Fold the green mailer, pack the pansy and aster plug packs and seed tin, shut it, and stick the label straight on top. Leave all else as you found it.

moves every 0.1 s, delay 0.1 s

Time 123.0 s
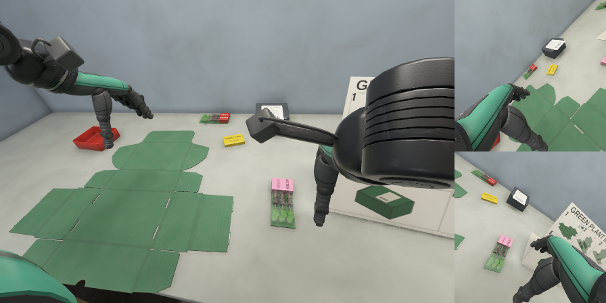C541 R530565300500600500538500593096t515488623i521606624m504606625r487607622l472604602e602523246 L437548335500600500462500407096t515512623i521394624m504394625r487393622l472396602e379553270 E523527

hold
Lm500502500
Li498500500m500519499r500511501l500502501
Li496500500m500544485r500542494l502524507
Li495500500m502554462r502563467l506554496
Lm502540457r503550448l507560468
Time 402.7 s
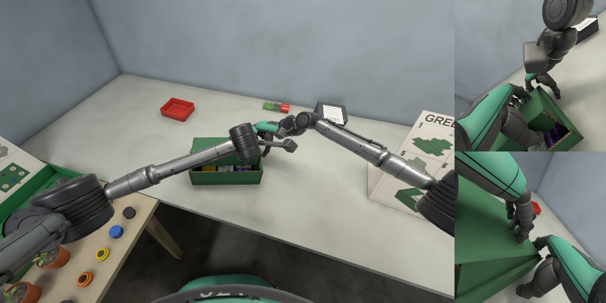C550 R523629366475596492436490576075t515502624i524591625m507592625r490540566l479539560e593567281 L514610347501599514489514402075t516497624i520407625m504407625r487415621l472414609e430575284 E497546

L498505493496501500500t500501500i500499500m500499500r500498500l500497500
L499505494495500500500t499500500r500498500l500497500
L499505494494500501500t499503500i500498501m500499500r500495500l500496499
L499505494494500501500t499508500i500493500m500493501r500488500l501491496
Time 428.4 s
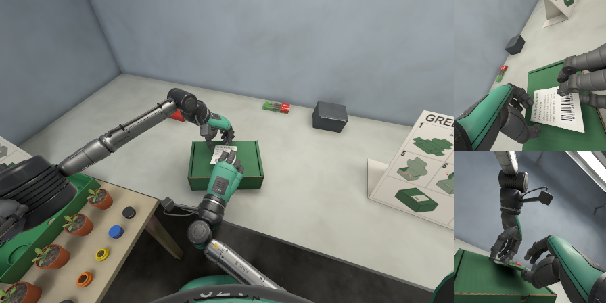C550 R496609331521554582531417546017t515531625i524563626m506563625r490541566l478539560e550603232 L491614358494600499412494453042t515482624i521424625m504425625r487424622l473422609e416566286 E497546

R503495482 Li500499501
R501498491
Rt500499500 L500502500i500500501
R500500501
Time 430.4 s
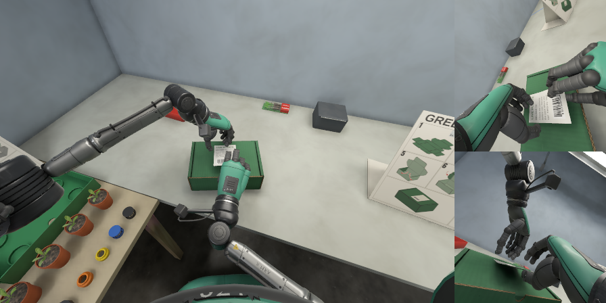C550 R498612335509554584523417551019t515529624i524563626m506563625r490541566l478539560e560603233 L491609352493600499413493452042t515482624i521425626m504424625r487424622l473422609e412564284 E497546

R500502500
hold
Rt500500501
hold
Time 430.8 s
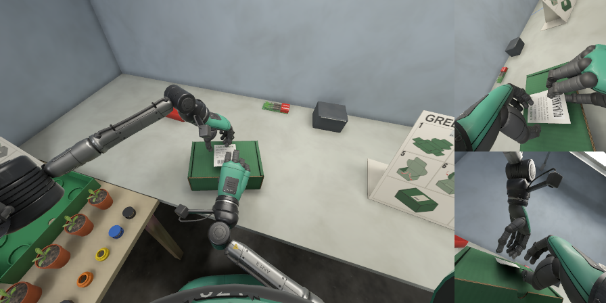C550 R498612335509554584523417551019t515529624i524563626m506563625r490541566l478539560e560603233 L491610352493600499413493452042t515482624i521425626m504424625r487424622l473422609e412565284 E497546

hold
hold
R499499500
Rt500500499
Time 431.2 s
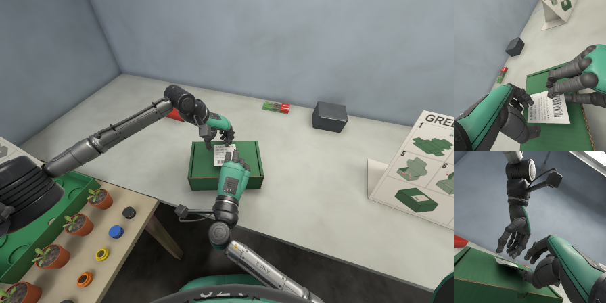C550 R498612335509554584523417551019t515529625i524563626m506563625r490541566l478539560e560603233 L491610352493600499413493452042t515482624i521425626m504424625r487424622l473422609e412565284 E497546

hold
hold
hold
L501500500
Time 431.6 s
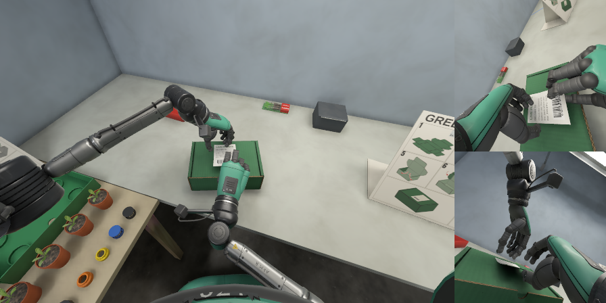C550 R498612335509554584523417551019t515529624i524563626m506563625r490541566l478539560e560603233 L491610352493600499413493452042t515482624i521425626m504424625r487424622l473422609e412565284 E497546

L504504500499499502500
L508509499498499503500
L507512499
L503512499
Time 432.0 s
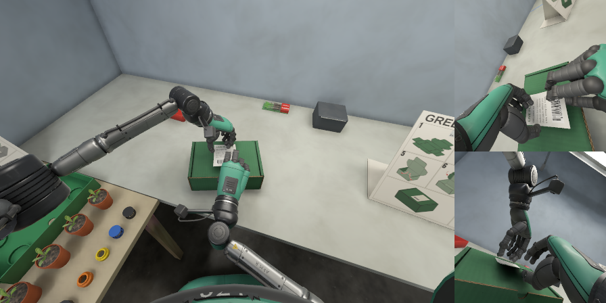C550 R498612335509554584523417551019t515529624i524563626m506563625r490541566l478539560e560603233 L493612352490599497413490451042t515482624i521425626m504424625r487424622l473422609e414565286 E497546

L499513499
L499511499
Rt499501500 L499511499
L498510499
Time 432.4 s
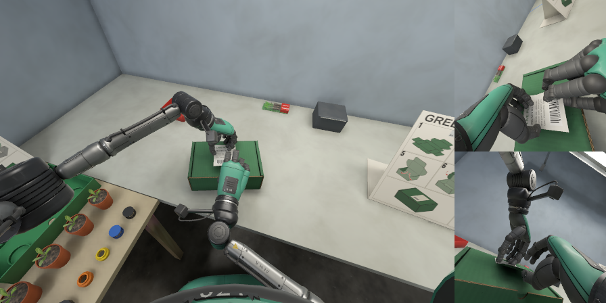C550 R498612335509553584523417551019t515529624i524563626m506563625r490541566l478539560e560603234 L494615353492600498413492451041t515482624i521427625m504425625r487424622l473422609e415566285 E497546

hold
Li501497501
R500500501499500500500 Li501496501
R500500502493500500500e502501503
R500499503487500500500e503500507 Lm499499501
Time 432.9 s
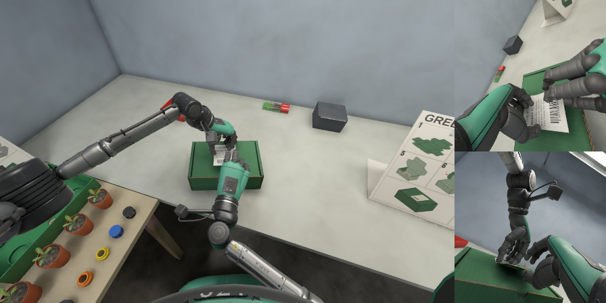C550 R498612335509555583523417552018t515530624i524563626m506563625r490541566l478539560e560603234 L494615353492600499413493451041t515482624i521427625m504425625r487424622l473422609e415566285 E497546

R500498504484500499500e502500510 Li501495501
R500498504484500499500e501499512
R500499503484500500500t501500500e502499514
R500500502485500500500e502499516 Li500494501
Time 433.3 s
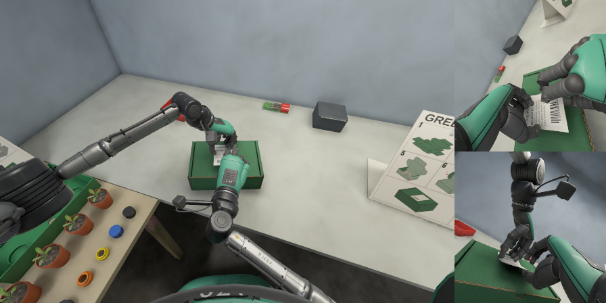C550 R498612336509571570522430568018t515530624i524563626m506563625r490541566l478539560e561602239 L494614353492600499413493451041t515482624i521427625m504425625r487424622l473422609e415566285 E497546

R500500501485500500500e502498517 Lm500498501
R500500500486500499500e501498517 Li500493501
R500499499487500500500
R500500497488500500500e499499510
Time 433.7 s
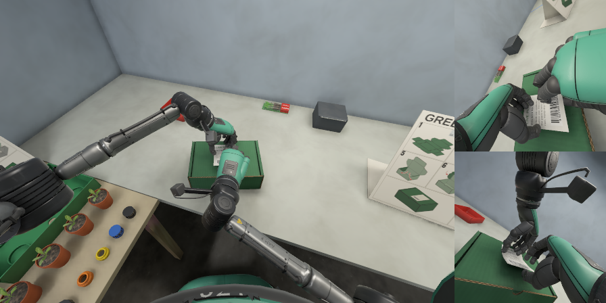C550 R498613335510584554522445581018t515530624i524563626m506563625r490541566l478539560e561602245 L494614353492600499413493451041t515482624i521426625m504425625r487424622l473422609e415566285 E497546

R500500498492500500500
Li501493501
Li501492502
Lm500498502
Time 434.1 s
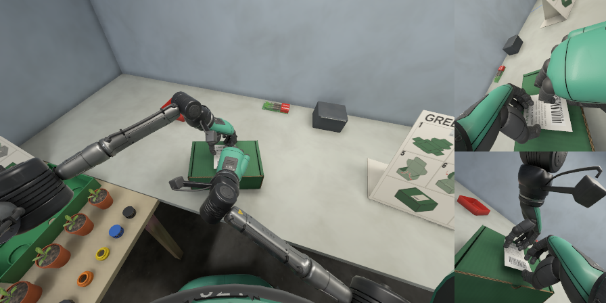C550 R498613334509588546522453586018t515530624i524563626m506563625r490541566l478539560e560602247 L494614353492600499413492451041t515482624i521426625m504425625r487424622l473422609e415566285 E497546

hold
hold
R501500503 Li500491501
R501501503
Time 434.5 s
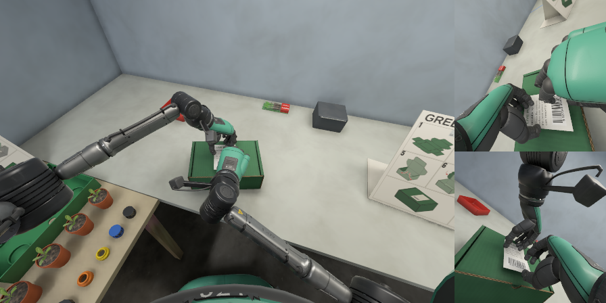C550 R498613334510588546522453585018t515530624i524563626m506563625r490541566l478539560e560602247 L494614353492600499413493451041t515482624i521426626m504425626r487424622l473422609e415566285 E497546

R501501503 Li500491500m500498500
hold
Li500490500
L499510499
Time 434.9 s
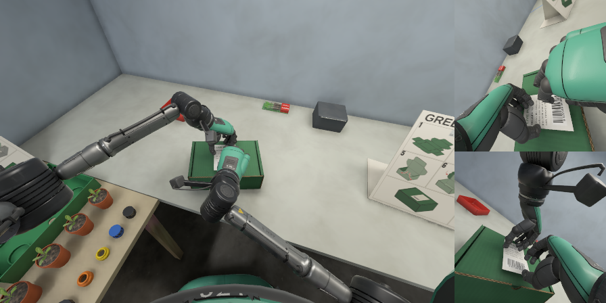C550 R498613334509588546522453585018t515530624i524563626m506563625r490541566l478539560e560602247 L493614353492600499413493451042t515482624i521426625m504424625r487424622l473422609e415566285 E497546

hold
hold
Lm501499501
Li500490501
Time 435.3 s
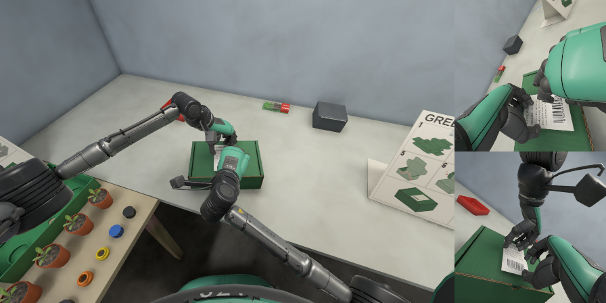C550 R498613334510588546522453585018t515530624i524563626m506563625r490541566l478539560e561602247 L493614353492600499413492451042t515482624i521426625m504424625r487424622l473422609e415566285 E497546

hold
hold
R508485497t500498500i500502500m500503500 L499497499m500499501
R518471493t500492500i500508500m500508500 L500487499
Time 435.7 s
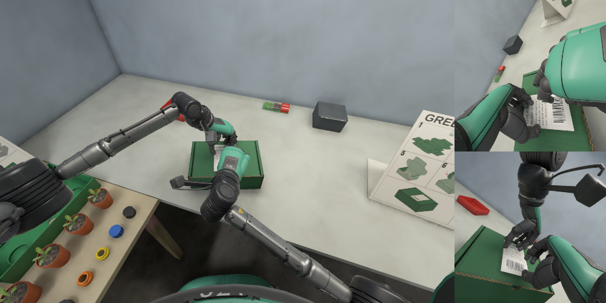C550 R499613334510588546522453585018t515530624i524563626m506563625r490541566l478539560e561602247 L493614353492600499413492451042t515482624i521425625m504424625r487424622l473422609e414566285 E497546

R529468496t500487500i500513500m500513500 L507486497498500501500i500495500m500501500
R537475501500499500500t500484500i500516500m500516500e528494500 L512494493497500499500i500506500
R542480506499496499500t500485500i500515500m500515500 L510509493i500508499
R543484510498493499500 L504518497
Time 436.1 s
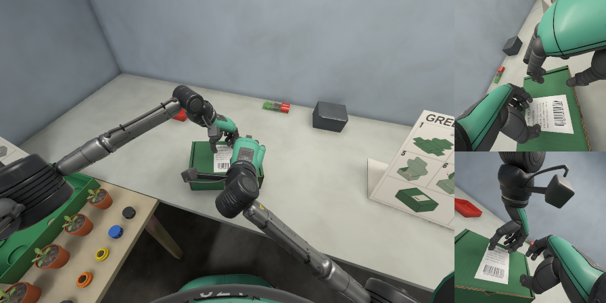C550 R511601333509588546521453586049t515515624i524579626m506579625r490541566l478539560e572599246 L496611350492600495413490452045t515482624i521420626m504424626r487424622l473422609e416566286 E497546

R542489512496487499500 L501515500499500500500i500503500
R541493513495483498500 L499505500
R539496513494480498500e558466498 L498495499
R536498513493480498500 L495487499m499498500
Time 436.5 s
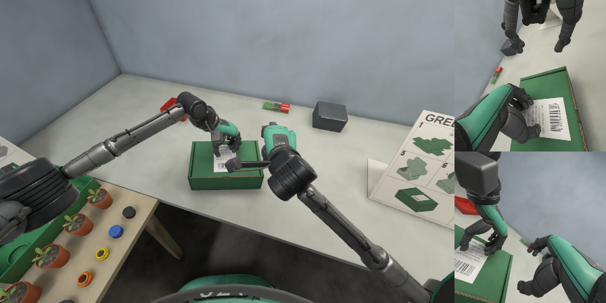C550 R528597338502591542503458591062t515508624i524586626m506586625r490541566l478539560e593590244 L497614350493600495413491452042t515482624i521424625m504426625r487424622l473422609e416567286 E497546

R535498513493479498500 L476486500
R534499512493479499500 L458495499
R534498512493479499500 L464509499m500501500
R534498513493480499500 L485518499
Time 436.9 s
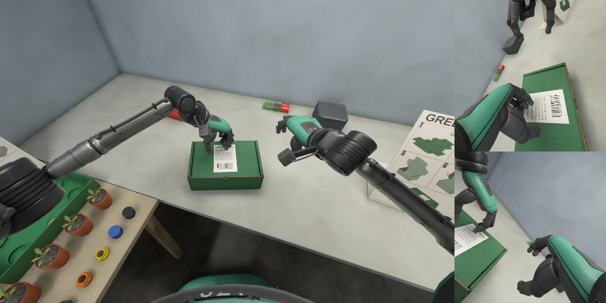C550 R543597343494595532475467591063t515508624i524586626m506586625r490541566l478539560e612570244 L486611349492600495413490452042t515482624i521425626m504424625r487424622l473422609e408566282 E497546

R535498514493480499500 L498515500
R535499514494482499500 L501505500
R523499509496489500500 L500495499e498494503
L502486497m500498501
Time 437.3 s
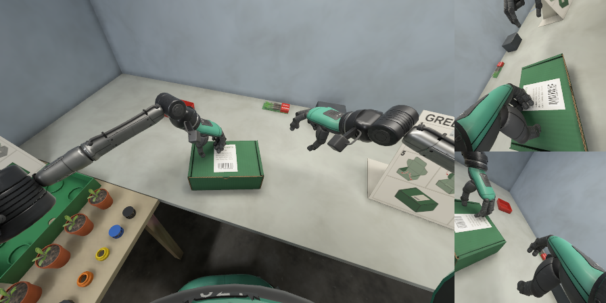C550 R557596349489597522451475584063t515508624i524586626m506586625r490541566l478539560e620553247 L484614350492600495413491452041t515482624i521426625m504426625r487424622l473422609e408566282 E497546

L512486485
R499500499500500500500 L521495473
L518510477
L508518490
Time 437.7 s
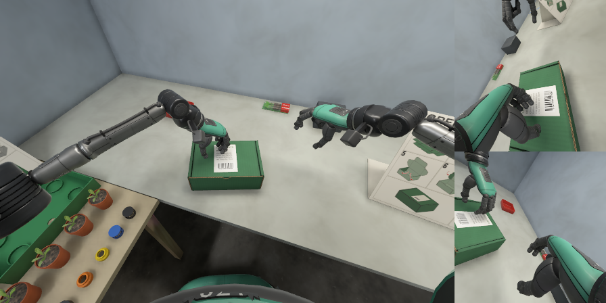C550 R558596349488597521450476583063t515508624i524586626m506586625r490541566l478539560e620553247 L490611342492600495413490452042t515482624i521425626m504425626r487424622l473422609e408566281 E497546

L501515498
L499505500
L498495500
R500500500 L497486498i500499500
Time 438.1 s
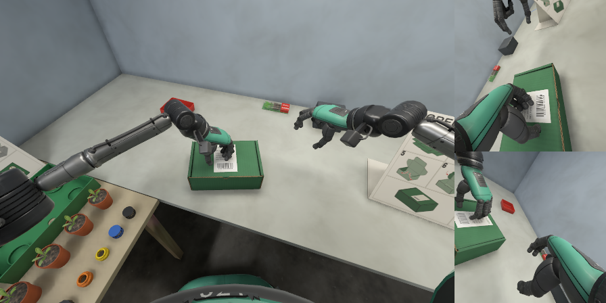C550 R558596349488597521450476583063t515508624i524586626m506586625r490541566l478539560e620553247 L491615342492600495413491452041t515482624i521425625m504425625r487424622l473422609e408567280 E497546

L489485485
L480495472
L482510476
L492518490
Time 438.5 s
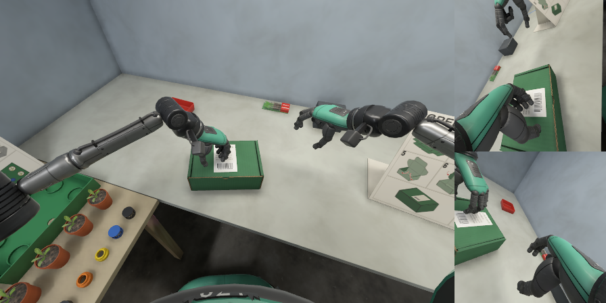C550 R558596348488597521450476583063t515508624i524586626m506586625r490541566l478539560e620553247 L485611334492600495413490452042t515482624i521425625m504424626r487424622l473422609e400567275 E497546

L499515499
L501505501
L500494500
L501485499
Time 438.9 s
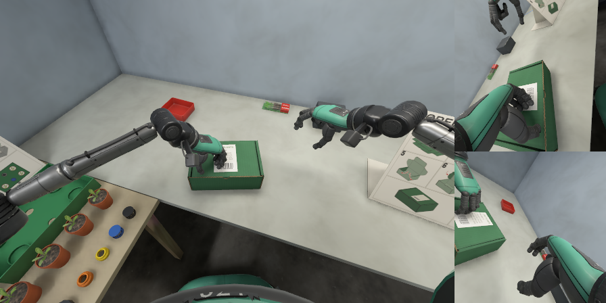C550 R558596348488597521450476583063t515508624i524586626m506586625r490541566l478539560e620553247 L485615334492600495413491452041t515482624i521426625m504426625r487424622l473422609e400568274 E497546

L512485497
L521495494
L518509494
L507518497
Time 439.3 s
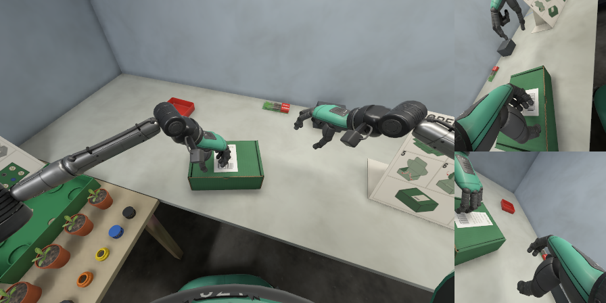C550 R558596348488597521450476583063t515508624i524586626m506586625r490541566l478539560e620553247 L490611332492600494413490452042t515482624i521425625m504425626r487424622l473422609e403568277 E497546

L501515499
L499505500
L499494499
L501485500e499492506
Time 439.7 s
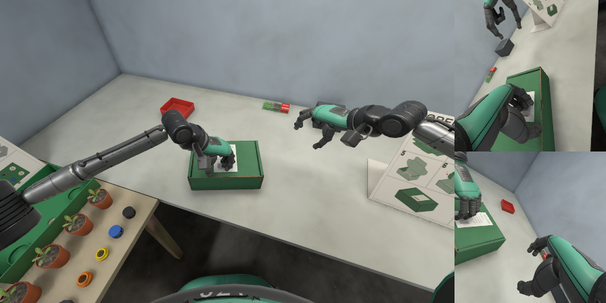C550 R558596349488597521450476583063t515508624i524586626m506586625r490541566l478539560e620553247 L491615332492600495413491452042t515482624i521425625m504425625r487424622l473422609e403569276 E497546

L512485505
L520495508
L517509506
L507518503
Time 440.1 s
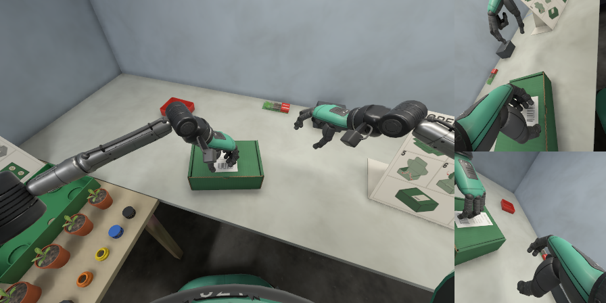C550 R558596348488597521450476583063t515508624i524586626m506586625r490541566l478539560e620553247 L496611333492599494413490452042t515482624i521425625m504424626r487424622l473422609e408568280 E497546

L500515500
hold
hold
hold
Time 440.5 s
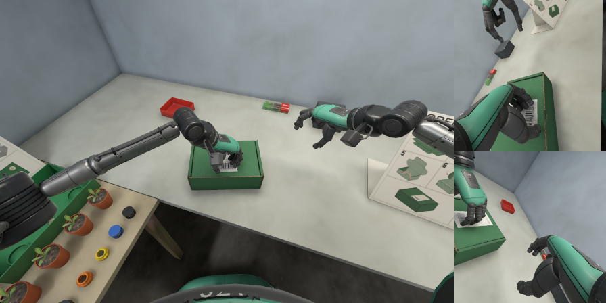C550 R558596349488597521450476583063t515508624i524586626m506586625r490541566l478539560e620553247 L497615334493600495413491452042t515482624i521425625m504425625r487424622l473422609e408569280 E497546

hold
hold
R499499500
R499499499 Lm501499501
hold
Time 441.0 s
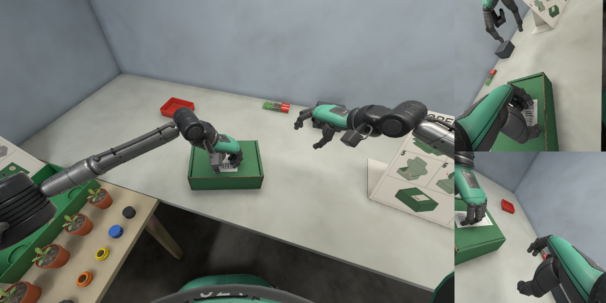C550 R557596348488597521450476583063t515508624i524586626m506586625r490541566l478539560e620553247 L497615334493600495413491452041t515482624i521425625m504425625r487424622l473422609e408569280 E497546

Lm501498501
hold
Lm500498501
L498493499t500506500i500492500m500491501r500494500l500494500
L496473500t500511500i500485500m500484501r500488500l500488500
L486460504500498500500t500514501i500484500m500482500r500486500l500487499
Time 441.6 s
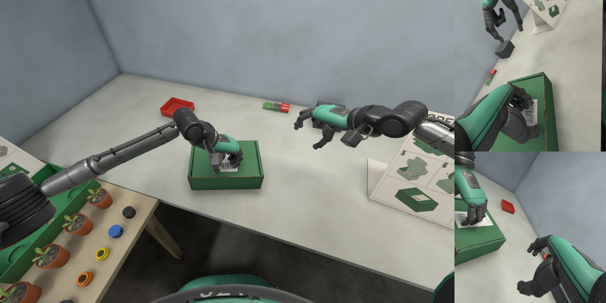C550 R557596348488597521450476583063t515508624i524586626m506586625r490541566l478539560e620552247 L497613334492600495413490452050t515485624i521420625m504420626r487421622l473419609e408568280 E497546

L470464507502495498500t500510500i500491500m500491499
L456475509503493497500i500498500m500498499l500497499
L450482511503492496500m500502500
L448484512503492496500
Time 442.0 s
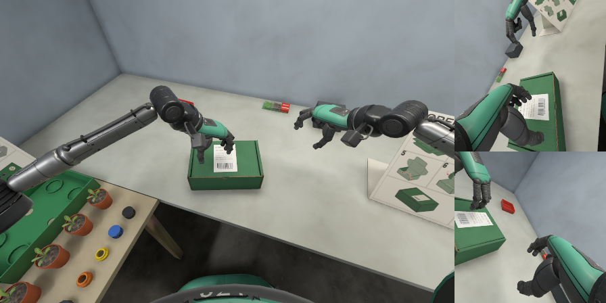C550 R557596348488597521450476583063t515508624i524586626m506586625r490541566l478539560e620552247 L484600337495600498416495445073t515497624i521409625m504408625r487409622l472408608e396563275 E497546

L449485512503492496500
L449486511503492496500e471484475
L449486511503492496500
L448485512504491496500
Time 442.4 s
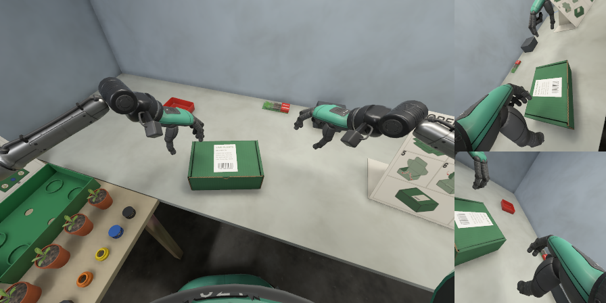C550 R557596348488597521450476583063t515508624i524586626m506586625r490541566l478539560e620552246 L463594342502600502423502436073t515497624i521409625m504409625r487409622l472407608e384557264 E497546

L448486512504491496500
L459488509503493497500
L479494504
hold
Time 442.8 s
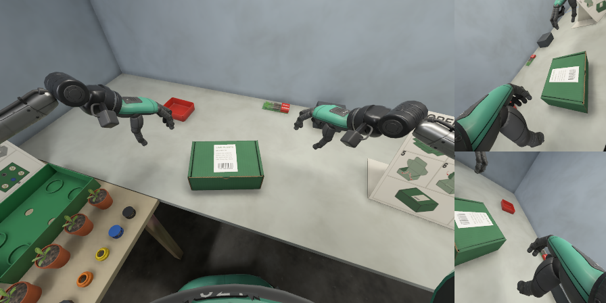C550 R557596348488597521450476583063t515508624i524586626m506586625r490541566l478539560e621552247 L445589346506600507431509428073t515497624i521409625m504409625r487409622l472407608e378553256 E497546

hold
hold
hold
hold
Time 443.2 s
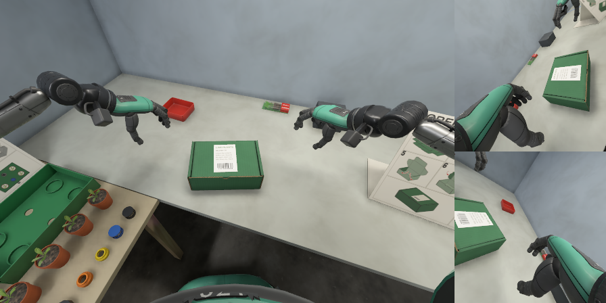C550 R557596348488597521450476583063t515508624i524586626m506586625r490541566l478539560e620552247 L445589346506600507431509428073t515497624i521409625m504409625r487409622l472407608e378553256 E497546

hold
L501500499
hold
hold
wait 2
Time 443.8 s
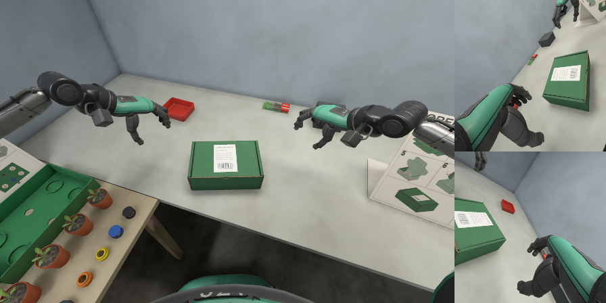C550 R557596348488597521450476583063t515508624i524586626m506586625r490541566l478539560e620552247 L445589346506600507431509428073t515497624i521409625m504409625r487409622l472407608e378553256 E497546

hold
hold
hold
hold
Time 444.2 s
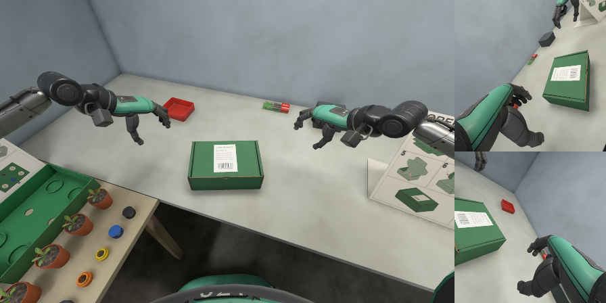C550 R557596348488597521450476583063t515508624i524586626m506586625r490541566l478539560e620552247 L445589346506600507431509428073t515497624i521409625m504409625r487409622l472407608e378553256 E497546

hold
hold
hold
hold
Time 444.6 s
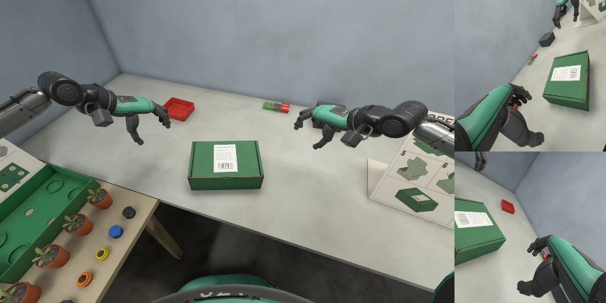C550 R557596348488597521450476583063t515508624i524586626m506586625r490541566l478539560e620552247 L445589346506600507431509428073t515497624i521409625m504409625r487409622l472407608e378553256 E497546

done
